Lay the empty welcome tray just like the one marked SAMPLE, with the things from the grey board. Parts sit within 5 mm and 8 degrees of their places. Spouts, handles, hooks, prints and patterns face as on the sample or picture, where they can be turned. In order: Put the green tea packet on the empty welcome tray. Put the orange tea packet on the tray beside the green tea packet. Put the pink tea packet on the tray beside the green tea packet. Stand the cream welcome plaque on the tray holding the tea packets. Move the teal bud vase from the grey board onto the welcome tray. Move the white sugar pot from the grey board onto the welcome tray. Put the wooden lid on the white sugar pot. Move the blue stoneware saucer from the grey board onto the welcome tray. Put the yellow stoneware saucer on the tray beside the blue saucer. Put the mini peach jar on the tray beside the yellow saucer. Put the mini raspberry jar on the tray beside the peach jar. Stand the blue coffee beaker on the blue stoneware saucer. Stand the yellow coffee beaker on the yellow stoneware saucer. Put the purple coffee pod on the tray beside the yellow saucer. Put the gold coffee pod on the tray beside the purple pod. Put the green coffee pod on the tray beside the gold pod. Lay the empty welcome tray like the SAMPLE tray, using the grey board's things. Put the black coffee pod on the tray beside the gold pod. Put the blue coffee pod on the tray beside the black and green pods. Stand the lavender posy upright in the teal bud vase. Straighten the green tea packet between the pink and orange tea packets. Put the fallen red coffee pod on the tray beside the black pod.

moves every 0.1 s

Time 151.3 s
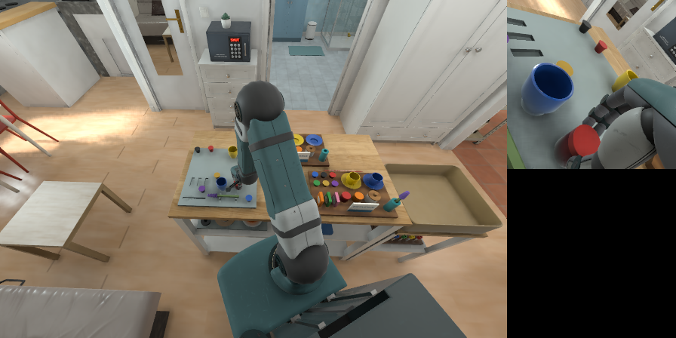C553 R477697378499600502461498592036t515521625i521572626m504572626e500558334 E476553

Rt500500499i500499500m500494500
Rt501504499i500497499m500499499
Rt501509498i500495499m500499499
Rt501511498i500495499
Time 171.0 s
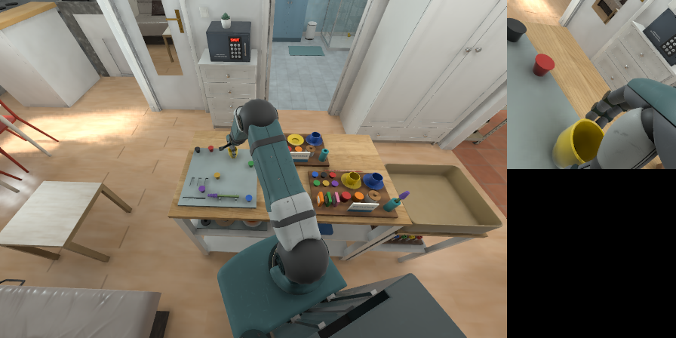C553 R468695431499600502468498595058t515510624i521583625m505583625e500577348 E476553

Ri500495500
Rt500504500i500495500m500495500
Rt500499500i500495500
Rt500501500i500499500m499500500
Rt500506500i499498500
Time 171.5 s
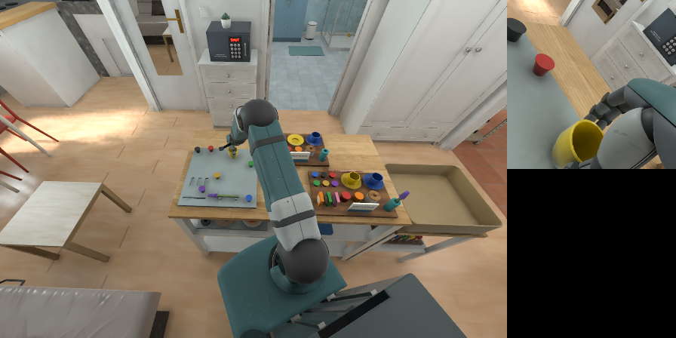C553 R468695431499600502468498595050t515513624i522577625m504578625e500577348 E476553

Rt500510499i499498500m500501500
Ri500496500m500498500
Rt500508499i500494499m500496500
Ri500493499
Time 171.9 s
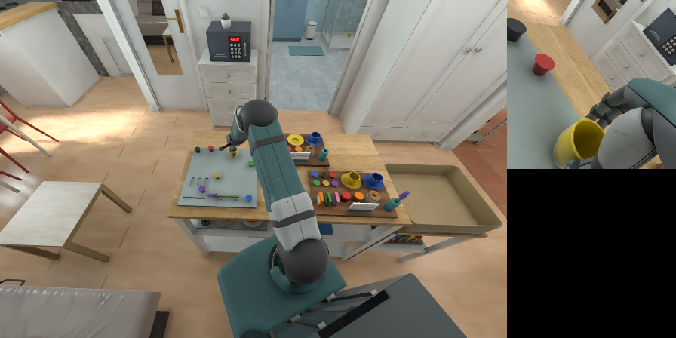C553 R468695431499600502468498595048t515516624i521579626m504579625e500577348 E476553

hold
Rt501508499
R500498500
R500492500
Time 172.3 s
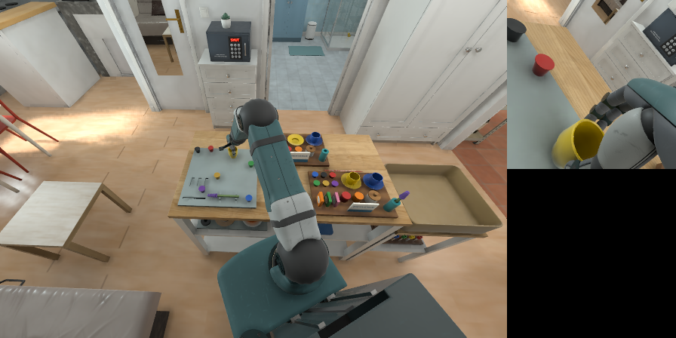C553 R468694430499600502468498595048t515515624i521578625m504578626e500577348 E476553

R501484500
R503471501
R509460503500502500500
R522459507500504500500
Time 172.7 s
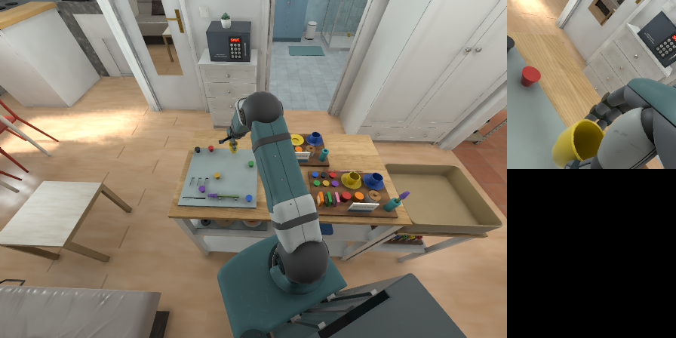C553 R470682431499600502470498595048t515515624i521578625m504578626e502570344 E476553

R535466511500506500500
R545481515500508500500
R551494517500509500500
R554502517500510500500
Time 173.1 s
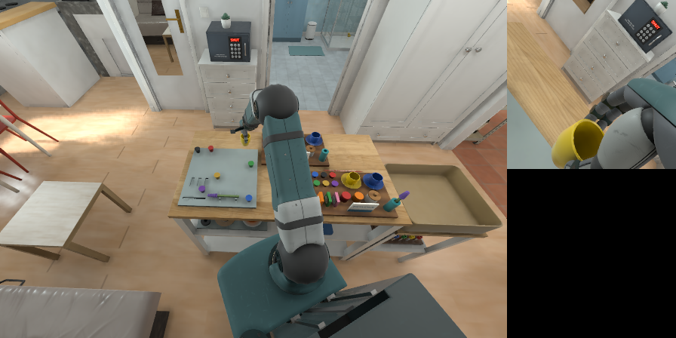C553 R488675437500600502481498598048t515515624i521578625m504578626e510565343 E476553

R555504517500510500500
R555504518500509500500
R555504518500509499500
R555504517500509499500
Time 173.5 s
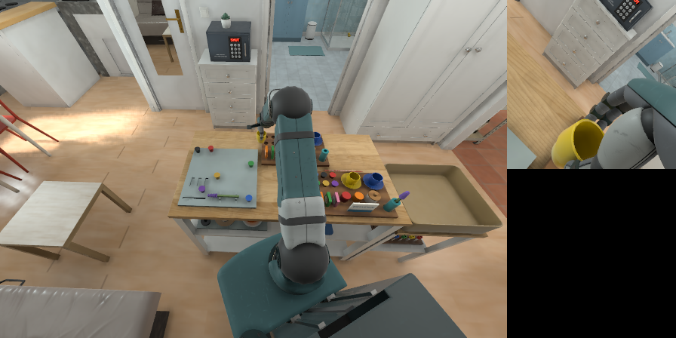C553 R510677444500600502494498600048t515515624i521578625m504578626e519568346 E476553

R555505517500509500500
R555504517500509500500
R555505517500509500500
R555504517501508499500
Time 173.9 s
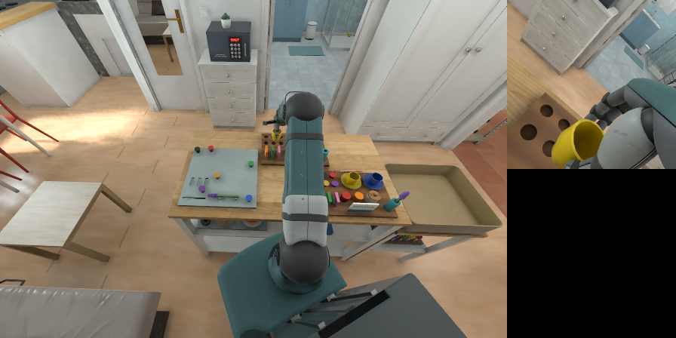C553 R532679451500600502507498600048t515515624i521578625m504578626e528574350 E476553

R555504517501508499500
R554504517501508500500
R553505516500508500500
R547511514500506500500
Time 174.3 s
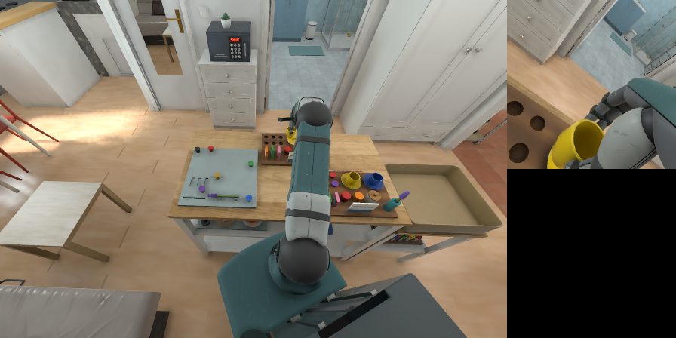C553 R553681458500600502518498598048t515515624i521578625m504578626e537582353 E476553

R537517511500505499500
R522521507
R510518503501501500500
R503511500
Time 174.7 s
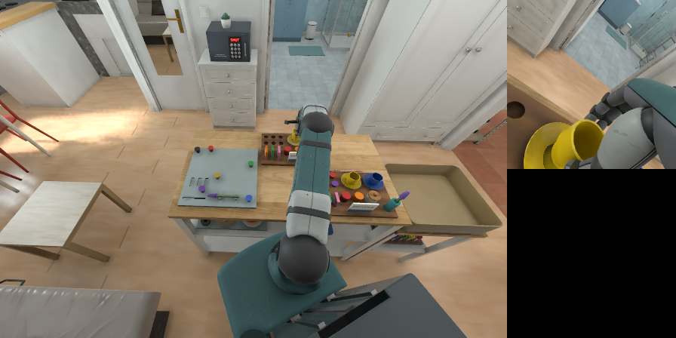C553 R561689461501600502521498598048t515515624i521578625m504578626e542592356 E476553

hold
hold
hold
R499500500500499499500
R499501499500498499500
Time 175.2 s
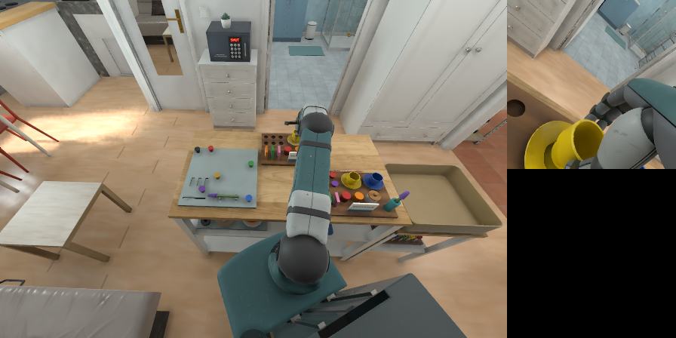C553 R561689460501600502521498598048t515515624i521578625m504578626e542593356 E476553

R499501499500498498500
R500501499500498499500
R500505500
R500509500
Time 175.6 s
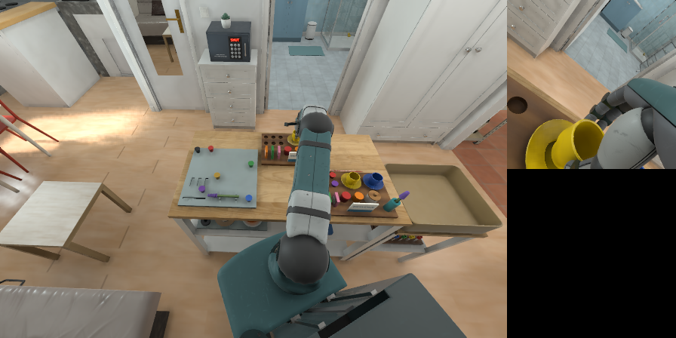C553 R561690460503600502518497598048t515515624i521578625m504578626e542593356 E476553

R500511500
R500510500500500500500
R500507499
hold
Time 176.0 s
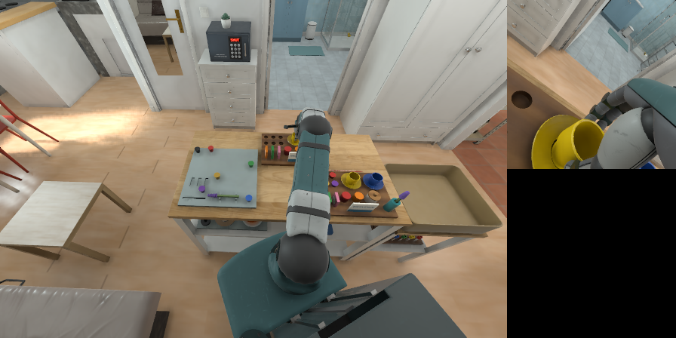C553 R561694460503600502518497598048t515515624i521578625m504578626e542596357 E476553

hold
Rt500504500i500497500m500498500
Rt500499500i500499500m500499500
Rt500498500i500502500m500502500
Rt500496500i500504500m500505500
Ri500504500
Ri500503500
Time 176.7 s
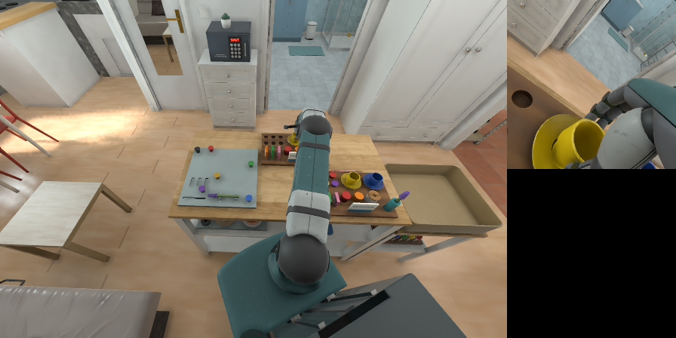C553 R561694460503600502518498598055t515512624i521581626m504582626e542596357 E476553

hold
hold
R500496500
R500488500
R497479498500499500500
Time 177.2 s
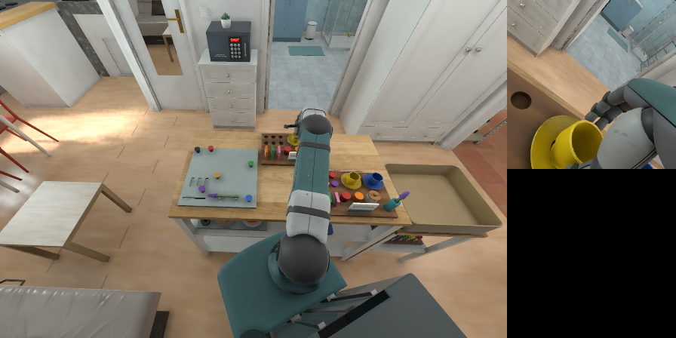C553 R561692460503600502518497598057t515511624i521583625m504583626e542594356 E476553

R491473494
R481477487500498500500
R468488478500496500500
R459499472500494500500t500506500i500495500m500495500
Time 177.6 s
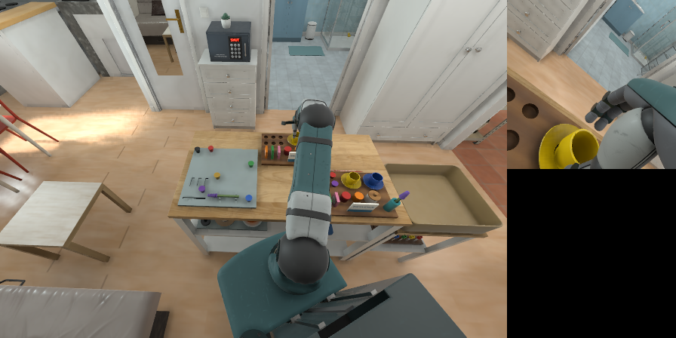C553 R554684455503600503515497599057t515511624i521583625m504583626e538583353 E476553

R454503469500494500500
R453504468499494501500i500495500m500494500
R453504468499493501500t500504500i500495500m500494500
R452505468500492500500t500504500i500495500m500495500
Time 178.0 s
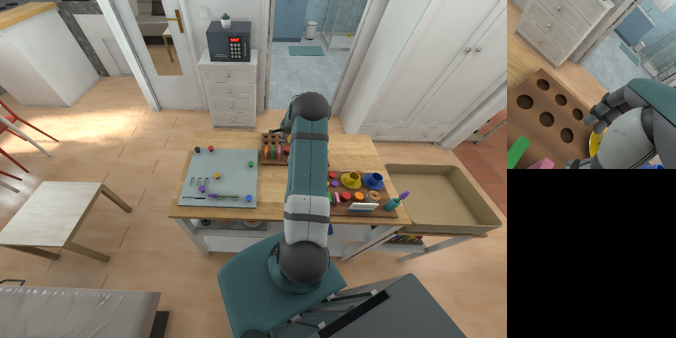C553 R535686442502600503506497600045t515516624i521577626m504577626e531572349 E476553

R452505468500492500500
R452504467500492501500t500503499m500498499
R452504467499492501500t500501500m500499500
R451504468499492501500
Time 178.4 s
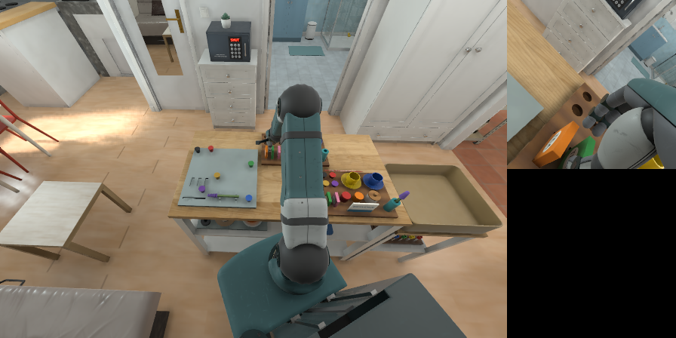C553 R519687431502600504496496600038t515520624i521573625m504573625e522566345 E476553

R451504468499491501500
R452504468500490500500
R452504468500490500500
R452504468500490501500
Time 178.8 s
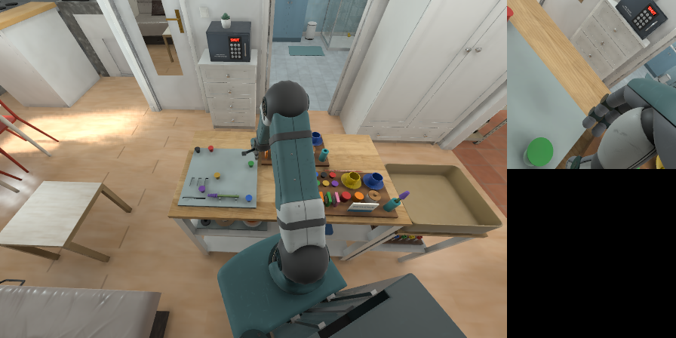C553 R497689416501600504481496598038t515520624i521573625m504573626e513562341 E476553

R451504468500490501500
R451505467499489501500
R451505467499489501500
R451504467500489501500
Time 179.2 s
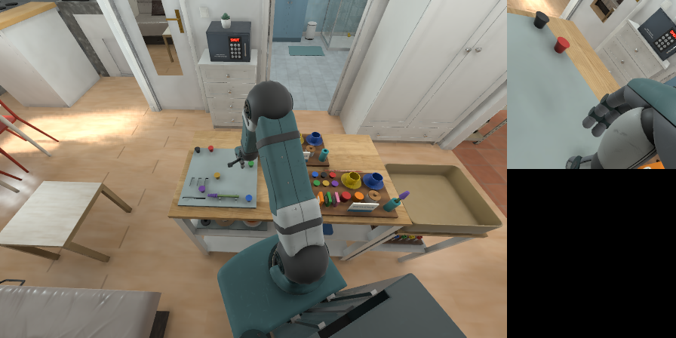C553 R478691403500600504467497594038t515520624i521573625m504573626e504560337 E476553

R451504467500488501500
R451504467500488500500
R451504467499488500500
R451504467500488501500
